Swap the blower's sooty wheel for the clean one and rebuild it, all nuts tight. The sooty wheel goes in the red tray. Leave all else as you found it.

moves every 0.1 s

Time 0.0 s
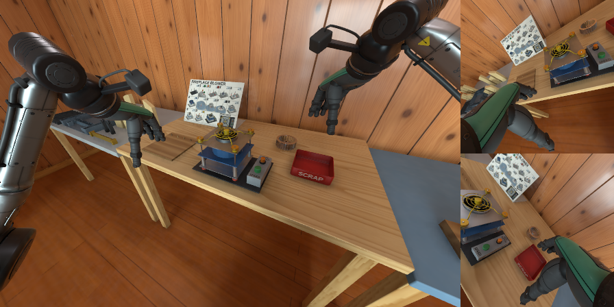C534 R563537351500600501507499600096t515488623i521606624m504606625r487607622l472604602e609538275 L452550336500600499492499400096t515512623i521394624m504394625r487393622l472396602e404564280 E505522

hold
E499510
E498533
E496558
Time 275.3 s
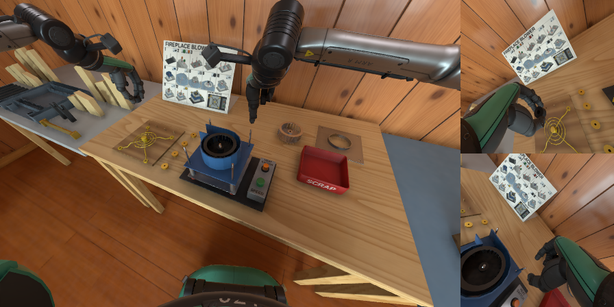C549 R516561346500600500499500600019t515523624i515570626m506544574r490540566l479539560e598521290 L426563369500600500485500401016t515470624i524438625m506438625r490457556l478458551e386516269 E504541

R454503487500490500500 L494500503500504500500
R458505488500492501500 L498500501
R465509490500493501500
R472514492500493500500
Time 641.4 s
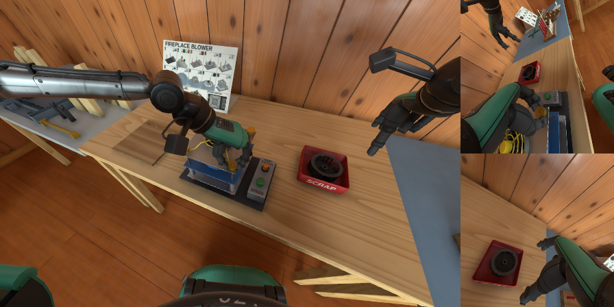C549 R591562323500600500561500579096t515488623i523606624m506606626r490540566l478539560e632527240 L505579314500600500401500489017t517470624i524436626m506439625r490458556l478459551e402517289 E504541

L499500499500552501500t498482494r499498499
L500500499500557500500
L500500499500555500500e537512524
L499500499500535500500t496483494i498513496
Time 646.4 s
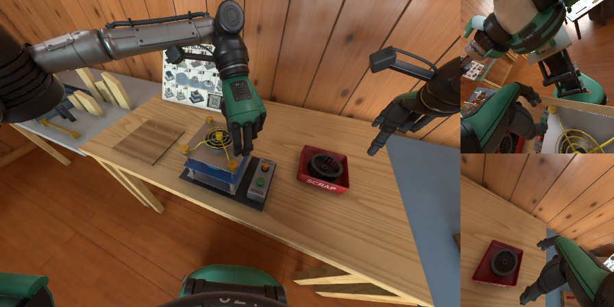C549 R591562323500600500561500579096t515488623i523606624m506606626r490540566l478539560e632527240 L506564319500600500469500595040t515481625i524425626m506426625r490459564l478460558e430518304 E504541

L508494519500454499500r500500502l501500501e475496491
L508495519500454499500e476493490
L508497519500455499500
L508498520500455499500l500501501
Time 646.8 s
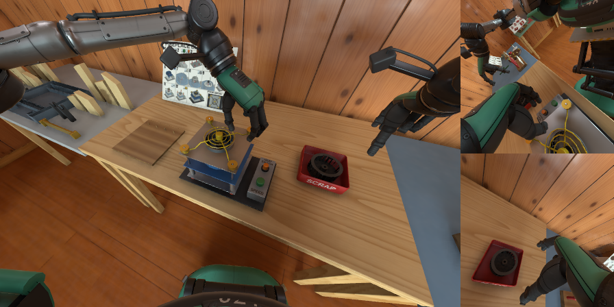C549 R591562323500600500561500579096t515488623i523606624m506606626r490540566l478539560e632527240 L511562328500600499412500547040t515481625i524425626m506426625r490459566l479460559e421515300 E504541

L508499520501454499500e484485488
L509500520501454499500e488478487
L509500519501455499500e496473488
L509501519501455499500e505466488
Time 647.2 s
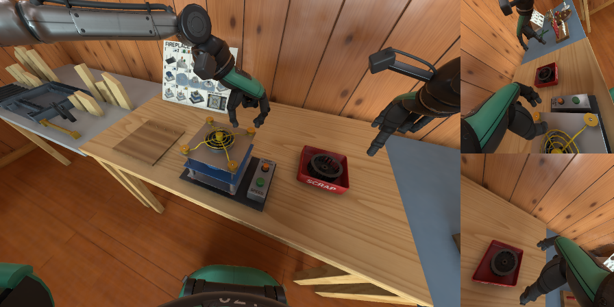C549 R591562323500600500561500579096t515488623i523606624m506606626r490540566l478539560e632527240 L514563336500600499401500489040t515481625i524425626m506426625r490459566l478461560e417507296 E504541

L509502519501455499500
L509503518501455499500
L508506517500455500500e541454486
L508508516501457500500e547463489
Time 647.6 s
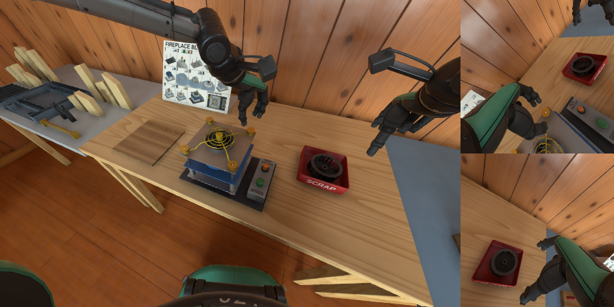C549 R591562323500600500561500579096t515488623i523606624m506606626r490540566l478539560e632527240 L518565345501600498436499424040t515481625i524425626m506426625r490459566l478461560e428489291 E504541

L506511514501461500500e538485499
L504515511501467500500e529501507
L502515507501477501500e520506508
L501512503501487501500e512506507
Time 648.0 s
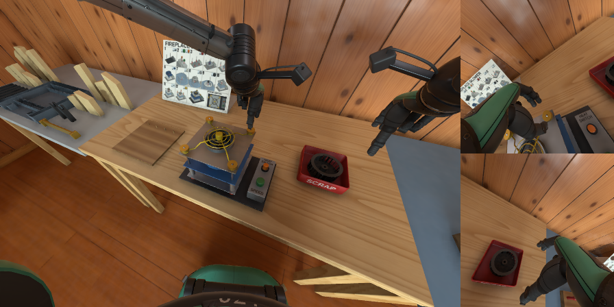C549 R591562323500600500561500579096t515488623i523606624m506606626r490540566l478539560e632527240 L519569348501600499471500404040t515481625i524425626m506426625r490459566l478461560e440486292 E504541

L500507500
L500502499501499500500
hold
L500500500
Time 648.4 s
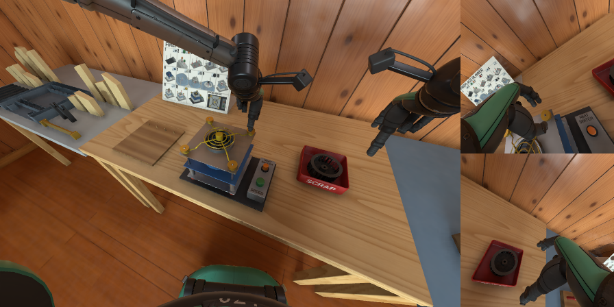C549 R591562323500600500561500579096t515488623i523606624m506606626r490540566l478539560e632527240 L520572349500600500475500403040t515481625i524425626m506426625r490459566l478461560e441488293 E504541

hold
L499505500
L499511499
L499515499
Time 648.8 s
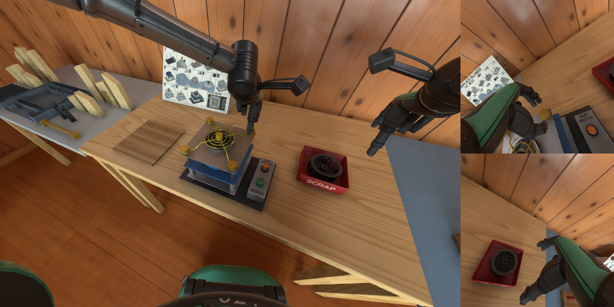C549 R591562323500600500561500579096t515488623i523606624m506606626r490540566l478539560e632527240 L519574349500600500475500403040t515481625i524425626m506426625r490459566l478461560e442488294 E504541

L499514500e501509506
L500511500e498511507
L500508500e497511507
Le498506504
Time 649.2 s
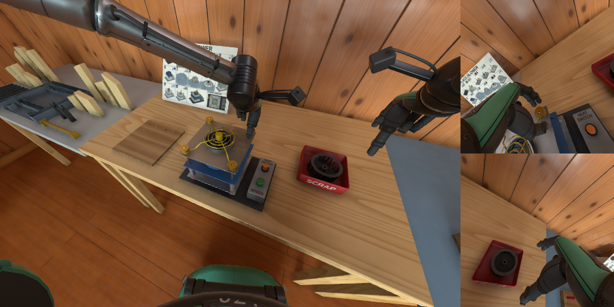C549 R591562323500600500561500579096t515488623i523606624m506606626r490540566l478539560e632527240 L519579348500600500475500403040t515481625i524425626m506426625r490459566l478461560e441492296 E504541

L500501500500500500500
hold
hold
Lt500497500i500503500m500502500
Lt500494500i500506500m500505500
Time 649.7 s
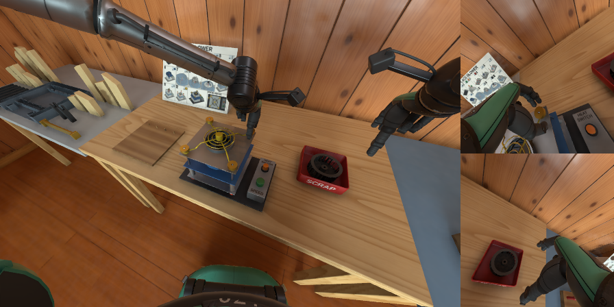C549 R591562323500600500561500579096t515488623i523606624m506606626r490540566l478539560e632527240 L519580349500600500475500403039t515480625i524426626m506426625r490459566l478461560e441493297 E504541

Li500506500
Lt500495500i500506500m500505500
Lt500495500i500506500m500505500
Li500506500m500505500
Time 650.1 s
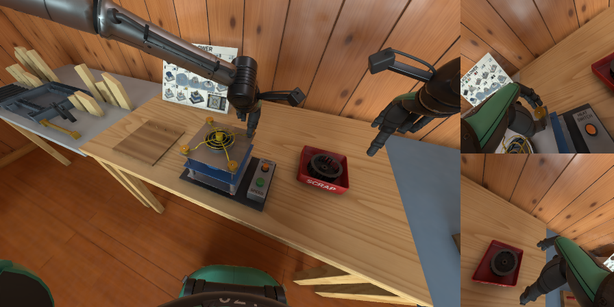C549 R591562323500600500561500579096t515488623i523606624m506606626r490540566l478539560e632527240 L519580349500600500475500403025t515474625i524434626m506432625r490459566l478461560e441493297 E504541

L500500500500501500500t500495500i500506500m500505500
L500500500500503500500t499500500i500502500m500505500
L500500500500513500500t500498499i500503499m500501499
L500500499500523501500t500490497i499506498m500503498r500500498l501499499
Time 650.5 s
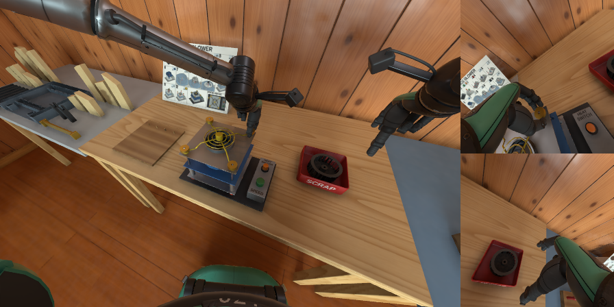C549 R591562323500600500561500579096t515488623i523606624m506606626r490540566l478539560e632527240 L519580349500600500467500406022t515473625i524436626m506436626r490459566l478461560e439494297 E504541

L499500499500529500500t501484495i499509497m500505497r500500497l501500497
L499499500500531500500t501485496l501500497
L499499500500531500500r500500497l501500497
L500499500500529500500t501485496i498510497m499507498r500500497l501500497
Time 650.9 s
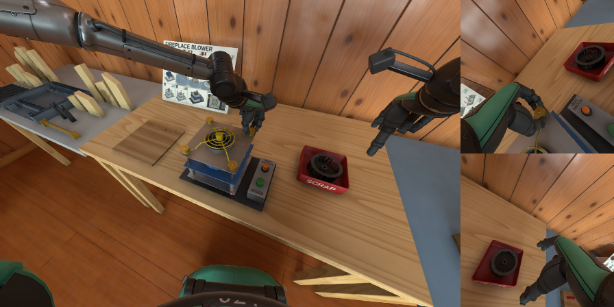C549 R591562323500600500561500579096t515488623i523606624m506606626r490540566l478539560e632527240 L519580348500600500433499425019t515470624i524437626m507436625r490459564l479461557e430500298 E504541

L500499500500518500500t501484495e490514503
Lt502482495i498511497r500500497l500500498
Lt501482494i498511496m500507497l500500498
L499499500t501481494r500499497l500499498
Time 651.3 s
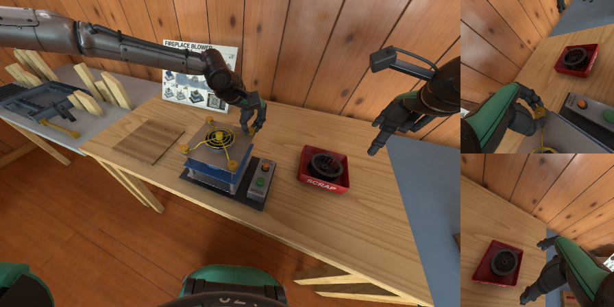C549 R591562323500600500561500579096t515488623i523606624m506606626r490540566l478539560e632527240 L519579348500600500419500442018t516470624i524437626m506437625r490460560l479461554e427504299 E504541

Lt501483495r500499497l500499498
Lt501485496i498509497m500505498
Lt500487497i498508498m500504499r500499498l500499499
Lt500489497
L500499500500501500500i499508498m500503499r500499499l500499499
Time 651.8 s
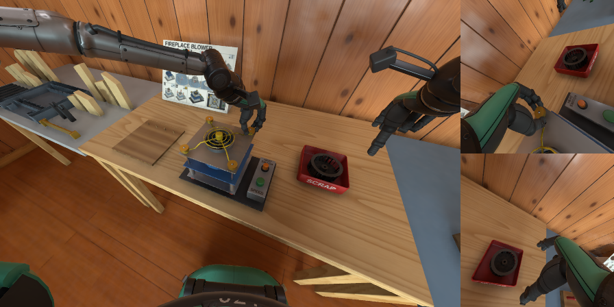C549 R591562323500600500561500579096t515488623i523606624m506606626r490540566l478539560e632527240 L519579348500600500419500441019t516470624i524437626m506437625r490458557l479459552e427504299 E504541

L500499500500507500500t500490497r499499499
L499500500500513500500t500491498
L499500500500516500500i498507498
L499500500500516500500r500499500
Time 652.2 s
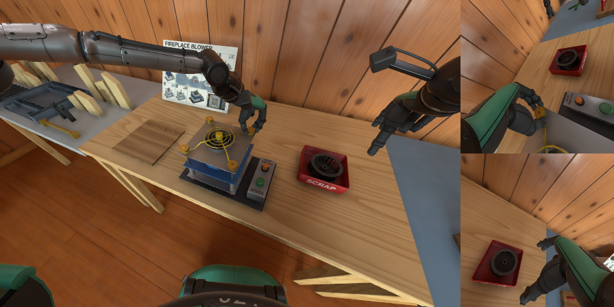C549 R591562323500600500561500579096t515488623i523606624m506606626r490540566l478539560e632527240 L519579348500600500411500455019t516471624i524437626m506437625r490458556l478459551e425509300 E504541

L499500500500516500500m500503499
L499500500500515500500t499491498
L499500500500510500500t499492498
Lm501502499
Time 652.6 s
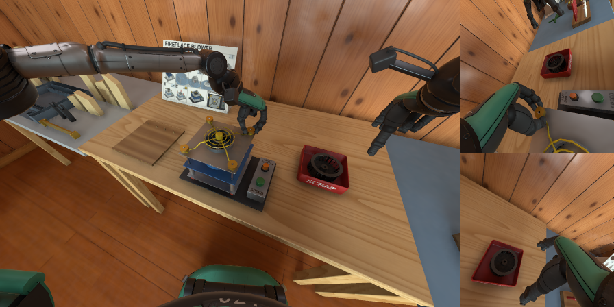C549 R591562323500600500561500579096t515488623i523606624m506606626r490540566l478539560e632527240 L519579348500600500403500474019t516471625i524436626m506437625r490457556l478459551e424516302 E504541

hold
hold
Lt499487496i499510497m500505498l500500501
Lt500481494i498513496m499508497
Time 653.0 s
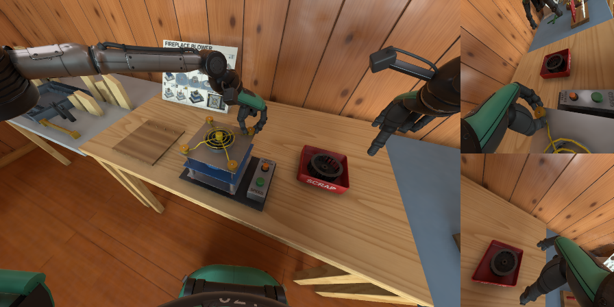C549 R591562323500600500561500579096t515488623i523606624m506606626r490540566l478539560e632527240 L519579348500600500403500475019t516471624i524436626m507436625r490457556l478459551e424516302 E504541

hold
L500499500500502500500m500508497e501499500
L500499500500511500500t501482494l501500499e503505502
L500500501500520500500
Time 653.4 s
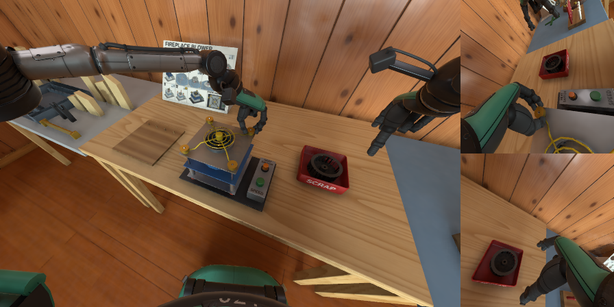C549 R591562323500600500561500579096t515488623i523606624m506606626r490540566l478539560e632527240 L519579348500600500402500481018t515470624i524437626m506437625r490457556l478459551e425517303 E504541

L500500500500524500500
L499500500500525500500
L500500500500526501500
L500500500500526501500
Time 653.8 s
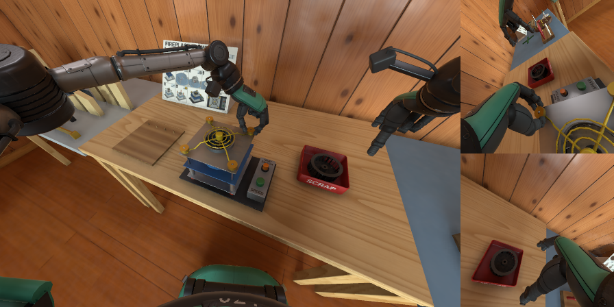C549 R591562323500600500561500579096t515488623i523606624m506606626r490540566l478539560e632527240 L519579348500600500402500518018t515470624i524437626m506437625r490457556l478459551e430525305 E504541

L500500500500526500500e523507505
L500500500500526500500
L500500500500525501500
L500500499500523501500
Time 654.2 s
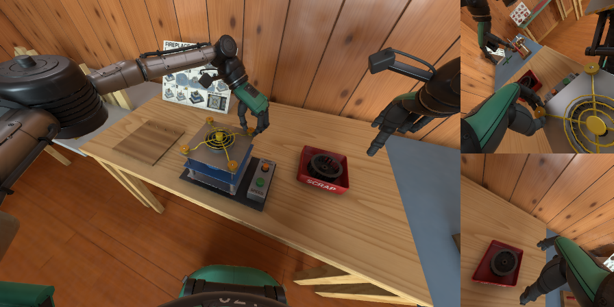C549 R591562323500600500561500579096t515488623i523606624m506606626r490540566l478539560e632527240 L519579349500600499414501550018t515470624i524437626m506437625r490457556l478459551e441528308 E504541

L500500499500515500500
hold
hold
Lt499483494i498511496m500506497
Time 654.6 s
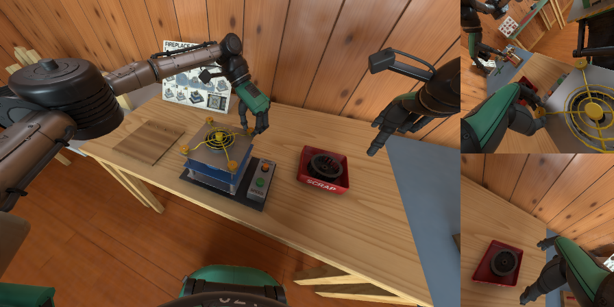C549 R591562323500600500561500579096t515488623i523606624m506606626r490540566l478539560e632527240 L519579349500600499424501565018t517470624i524437626m506438625r490457556l478459551e446529308 E504541

Lt498486496i498510497m500505498
Lt498488496i499509497m500504498
L499500500501501500500t498489497i499508498m500503499
L499500500501507500500t498490497i499507498m500502499
L499500499500513501500
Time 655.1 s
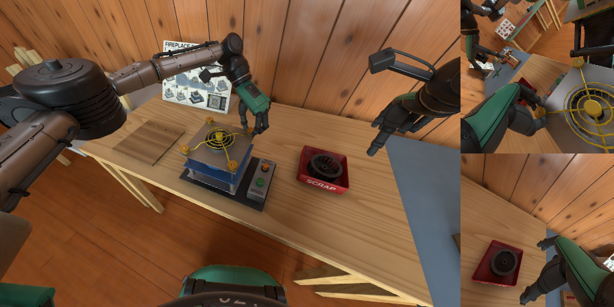C549 R591562323500600500561500579096t515488623i523606624m506606626r490540566l478539560e632527240 L519579349500600500428500570018t517470624i524437626m506437625r490457556l478459551e447529308 E504541

L500500499500516501500t497491498
L500500499500517500500
L499500499500517500500t497492498m501502500
L499500499500515501500
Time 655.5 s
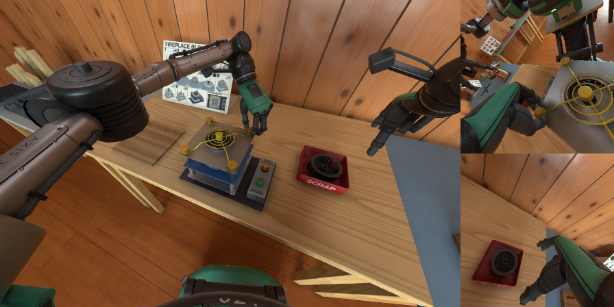C549 R591562323500600500562500579096t515488623i523606624m506606626r490540566l478539560e632527240 L519579349501600500445501583018t516471624i524438626m506437625r490457556l478459551e457530308 E504541

L500500499500509501500i499506498
L501500500500504500500t497492498i499504499
hold
hold
Lt497494498i499503499m500503499
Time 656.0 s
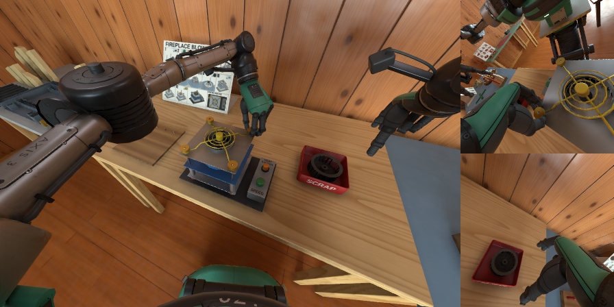C549 R591562323500600500561500579096t515488623i523606624m506606626r490540566l478539560e632527240 L519579349500600499452501588018t516471624i524439625m507436625r490457556l478459551e461530307 E504541

L501500500500499500500t499498500i500501500m500501500
L501500500500498500500t500501500i500499500m500499500
L501500500500497500500t500501500i500499500m500498500e495496500
L500500500500491500500t500502500i500498500m500498500
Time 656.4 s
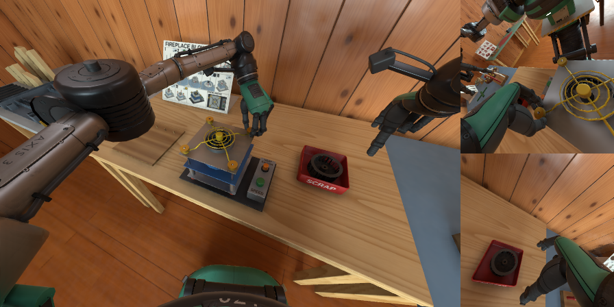C549 R591562323500600500561500579096t515488623i523606624m506606626r490540566l478539560e632527240 L519579348500600499450500587022t517473625i524438626m507435626r490457556l478459551e460529307 E504541

L500500500500483500500t500502500i500497500m500497500
L499499501501469500500t499505500i500492500m500495500r500501501l500501501
L499499501501456499500r500500503l500501503e442494499
L499498500500450498500t499502500r500501504l500502506
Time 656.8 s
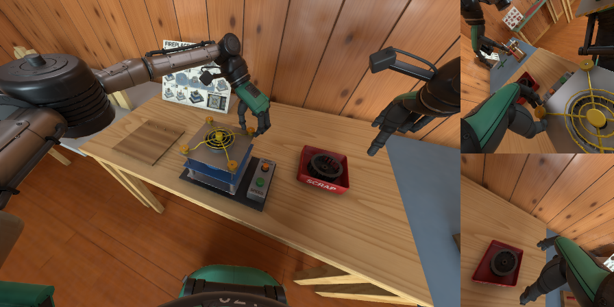C549 R591562323500600500561500579096t515488623i523606624m506606626r490540566l478539560e632527240 L519579349499600500413499549033t516477625i524430626m507430626r490457558l478460553e443528308 E504541

L499499499499450498500r500503505l501501505e450485490
L500498500500451499500r500502506
L500498499501452499500l501500502e472468487
Re500502500 L500499499501456498500l500500502e486459487
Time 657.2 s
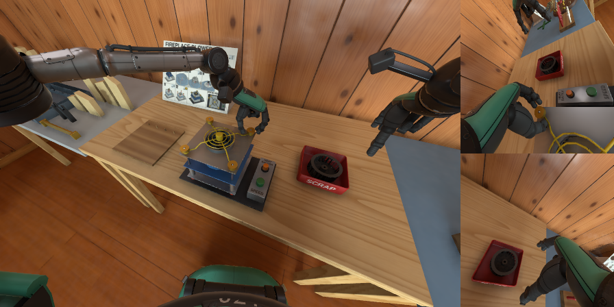C549 R591562323500600500561500579096t515488623i523606624m506606626r490540566l478539560e632527240 L519580349499600500402499479033t515477625i524429626m507429626r490460564l479461557e426518303 E504541

L500499499500460498500r500500502
L501499499500462499500l500500502e515451487
L501499499500464500500
L500499499500464500500e523467490
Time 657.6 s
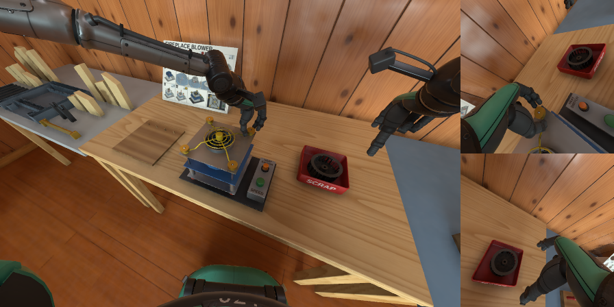C549 R591562323500600500561500579096t515488623i523606624m506606626r490540566l478539560e632527240 L519579348500600499424499436033t515477625i524429626m507429626r490460566l478461559e431499298 E504541

L500499500500471499500e514486496
L500499501501485499500
hold
L499500501500499501500
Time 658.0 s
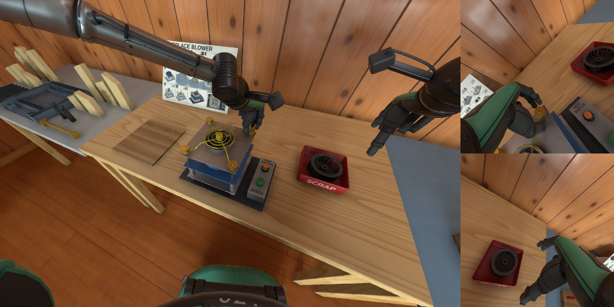C549 R591562323500600500561500579096t515488623i523606624m506606626r490540566l478539560e632527240 L519579348501600500443500418033t515477625i524429626m507429626r490460566l478461560e434495297 E504541

L500499500
hold
Lt500494500i500506500m500506500
L500500500
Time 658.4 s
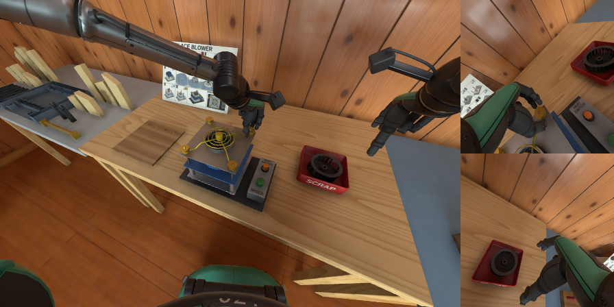C549 R591562323500600500561500579096t515488623i523606624m506606626r490540566l478539560e632527240 L519579349500600500444500417027t515474625i524432626m507432626r490460566l478461560e434495297 E504541

Li500506500m500506500
Li500506500m500506500
Lt500500499i500506500m500506500
Lt500497499i500502499m500502499
L499501499500501500500t501488497i499504498m499504497r500500499l501500499
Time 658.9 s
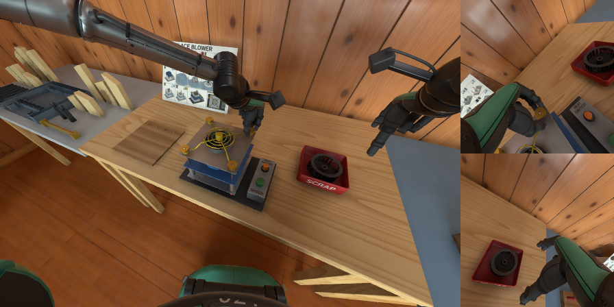C549 R591562323500600500561500579096t515488623i523606624m506606626r490540566l478539560e632527240 L519579349500600500444500417021t515474624i524437626m507437626r490460566l478461560e435495297 E504541

L499500499t501480495i499507497m499507496r500500497l501500497
L499499500500506500500t502478493i498510497m499509496
L500499500500516500500t502480494m500510496r500500497l501500497
L500500500500523500500i498511497r500500497l501500498
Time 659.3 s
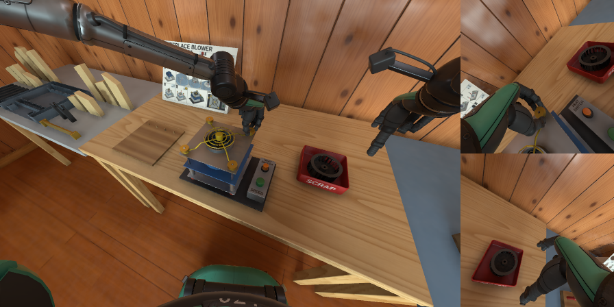C549 R591562323500600500561500579096t515488623i523606624m506606626r490540566l478539560e632527240 L519580349500600500434500425018t516470624i524436626m506437625r490460563l479461557e432497297 E504541

L499500500500526500500t501481494l500500498
L500500500500528500500t499481494i499512496r500500497l500500498
L500500499500529500500
L500500499501529500500t495481494m500507497r500499497l500499498
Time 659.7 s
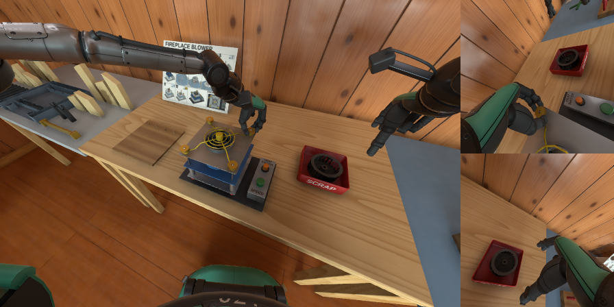C549 R591562323500600500561500579096t515488623i523606624m506606626r490540566l478539560e632527240 L519579349500600499410500456017t520470624i524437626m506439625r490460560l479461554e425510301 E504541

L500500499501528500500
L500500499500523500500t493482493r500499498l500499498e504519506
L500500499500513500500
hold
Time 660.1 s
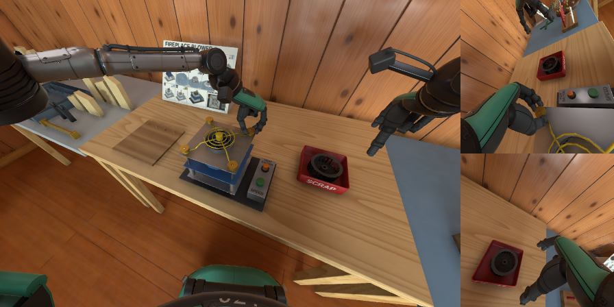C549 R591562323500600500561500579096t515488623i523606624m506606626r490540566l478539560e632527240 L519579349500600500401500486016t520469624i525437625m506439625r490459557l479459552e426518303 E504541

Lt492482494r499499499l500499499
hold
Lt495490497i499506498m500504498r500499500
Lt500499500i500501500m500501500r501501501l500501501
Lt501501500i500499500m500499500
Lt501501500i500498500m500498500
Lt500502500i500498500m500497500
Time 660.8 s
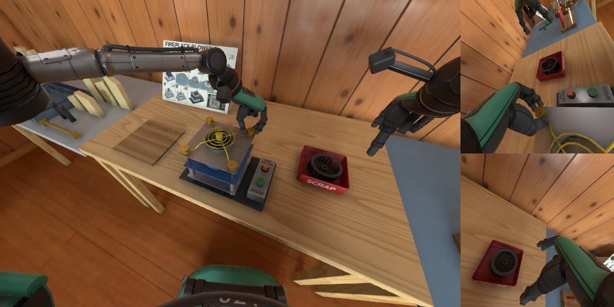C549 R591562323500600500561500579096t515488623i523606624m506606626r490540566l478539560e632527240 L519579349500600500401500487020t520471624i525435626m505438625r491459557l478459552e426518303 E504541

Lt500502500i500498500m500497500
L500497499500499501500t498508500i500492500m501490500r500501502l501500502
L500491500t497508500i499492500m501488500r499501504l501502503
L499483500500498500500t496506500m501491500l501501505
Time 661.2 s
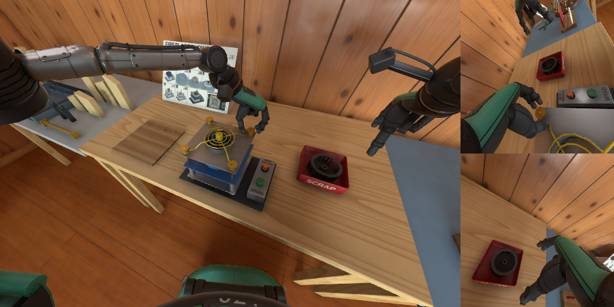C549 R591562323500600500561500579096t515488623i523606624m506606626r490540566l478539560e632527240 L519578348500600499401500486035t519478624i525428626m506428625r491460559l479460554e426517303 E504541

L499476500500497500500t497503500m501497500r499499505
L493473502500495500500r500499504l500500503
L483473507500491500500t499501500r500499503
L470478512500486500500r500500502l500500502e480485487
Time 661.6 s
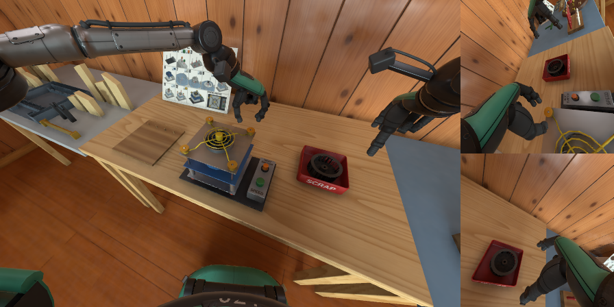C549 R591562323500600500561500579096t515488623i523606624m506606626r490540566l478539560e632527240 L517569349500600500402500480040t516480624i524426626m507425625r490460564l479461558e422513301 E504541

L459485516500483500500e474488484
L453491519500482500500e473492483
L451497520500482500500e475496484
L452499520500482500500e476499484
